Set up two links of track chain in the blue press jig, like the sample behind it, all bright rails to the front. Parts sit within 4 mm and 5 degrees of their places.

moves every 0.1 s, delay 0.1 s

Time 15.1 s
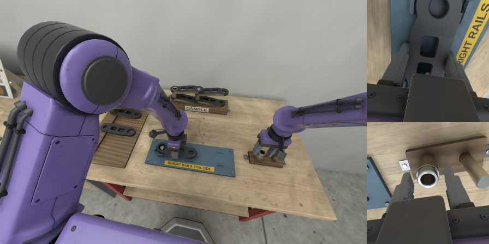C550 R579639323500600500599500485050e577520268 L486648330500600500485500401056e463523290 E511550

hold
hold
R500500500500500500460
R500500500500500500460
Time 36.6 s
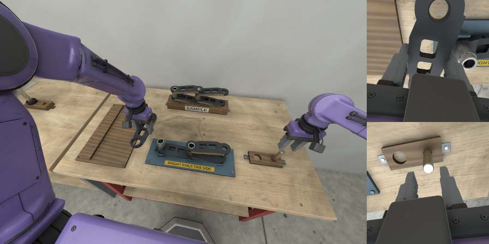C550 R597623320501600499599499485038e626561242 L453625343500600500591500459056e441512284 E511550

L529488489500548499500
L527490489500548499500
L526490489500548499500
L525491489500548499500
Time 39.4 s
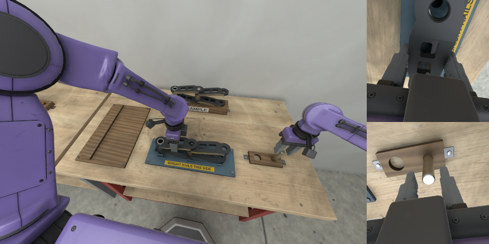C550 R597632320500600499599500485038e626563243 L486632330500600500485500401056e444516290 E511550

R500499500
R500499500501500500462
hold
R500500500
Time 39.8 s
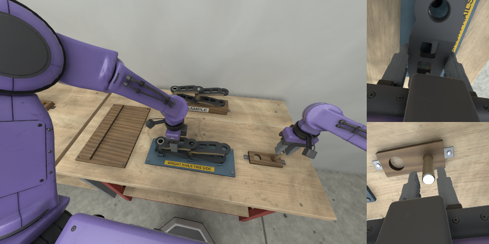C550 R597632320500600500599500485030e626563243 L486632330500600500485500401056e444516290 E511550

hold
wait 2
R500493500 L500500500500500500518
R500484500 L500498500
R496468500 L500493500
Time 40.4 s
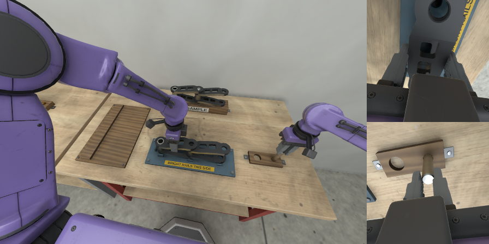C550 R597631320500600500599500485019e626563243 L486632330500600500485500401057e444516290 E511550

R489457500 L499487499
R473453502 L494480499
R458457503e490479517 L487476500
R446465504e486478524 L473474502
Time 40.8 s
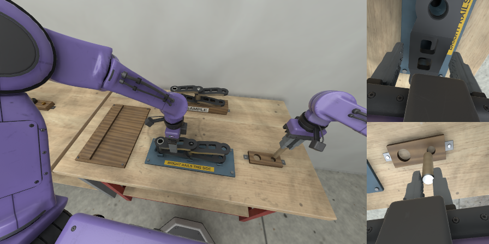C550 R593618321500600500599500485019e624558243 L486628330500600500485500401074e442514288 E511550

R440472504e483477527 L459475503
R438477504e479476530 L448477503
R437481504e476476531 L443479504
R436484504e472477532 L442481504
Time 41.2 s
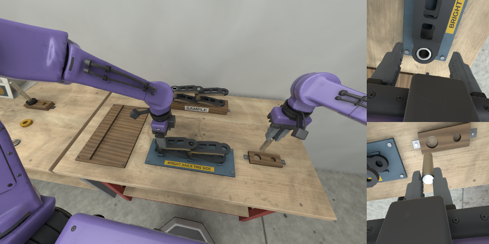C550 R576608322500600500599500485019e619550252 L476620330500600501485501401074e430510282 E511550

R436486504e469478532 L442483503
R437487505e467480531 L443484503
R440488505e465482530 L446484503e453508481
R446490504e466485526 L453486502499500500500e427532491
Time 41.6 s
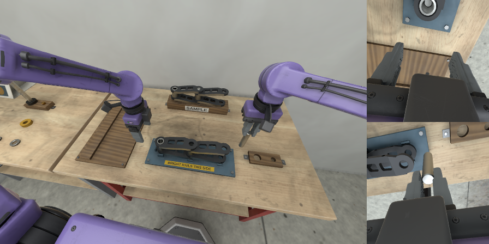C550 R550602324500600500599500485019e608542264 L453612332501600501485501401074e415509274 E511550

R452492503e469488522 L460489502e411556499
R456494503e471491519 L465491503500500501500e416570502
R453494504e467491520 L469493504e438565501
R447495504e459491522 L475494504e459553499
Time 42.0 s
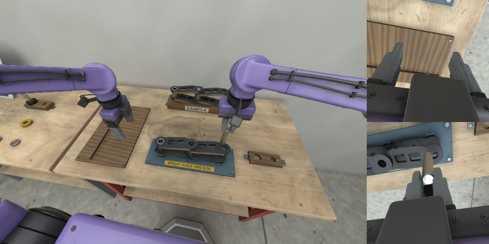C550 R532599325500600500599500485019e597537272 L438608332501600499484500401074e387525271 E511550

R442498504e453493523 L484496502e477534499
R441503504e452498522 L492498501
R452509503
R470514502
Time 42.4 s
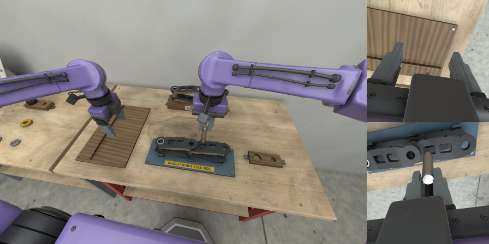C550 R511599327500600500599500485019e580535280 L431606333500600500485500401074e376540271 E511550

R487512501
hold
hold
hold
